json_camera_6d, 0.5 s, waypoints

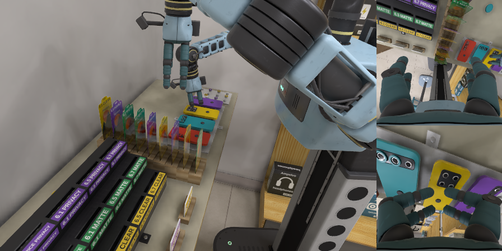R 37 -81 1088, 18 83 52, -5 -52 85, 15, tips 19 -16 109, 19 15 109, -19 15 108, -19 -15 109. L -30 -129 637, -6 85 53, -1 -53 85, 112, tips 19 66 131, 19 -66 131, -19 -66 131, -19 66 131. Base. Camera 568, 7 -84 -53
{"right": {"position": [0.037, -0.081, 1.088], "rotation": [-0.982, 0.183, 0.053, -0.051, -0.525, 0.850], "gripper": 0.015, "thumb": [0.019, -0.016, 0.109], "index": [0.019, 0.015, 0.109], "middle": [-0.019, 0.015, 0.108], "ring": [-0.019, -0.015, 0.109]}, "left": {"position": [-0.030, -0.129, 0.637], "rotation": [-0.998, -0.050, -0.040, -0.008, -0.532, 0.847], "gripper": 0.112, "thumb": [0.019, 0.066, 0.131], "index": [0.019, -0.066, 0.131], "middle": [-0.019, -0.066, 0.131], "ring": [-0.019, 0.066, 0.131]}, "base": [0.000, 0.000, 0.000]}

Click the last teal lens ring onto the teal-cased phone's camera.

{"right": {"position": [0.093, -0.140, 1.185], "rotation": [-0.680, -0.053, 0.731, 0.702, -0.333, 0.629], "gripper": 0.015, "thumb": [0.019, -0.016, 0.109], "index": [0.019, 0.016, 0.109], "middle": [-0.019, 0.015, 0.109], "ring": [-0.019, -0.015, 0.108]}, "left": {"position": [-0.031, -0.129, 0.637], "rotation": [-0.998, -0.051, -0.041, -0.008, -0.532, 0.847], "gripper": 0.112, "thumb": [0.019, 0.066, 0.131], "index": [0.019, -0.066, 0.131], "middle": [-0.019, -0.066, 0.131], "ring": [-0.019, 0.066, 0.131]}, "base": [0.000, 0.000, 0.000]}
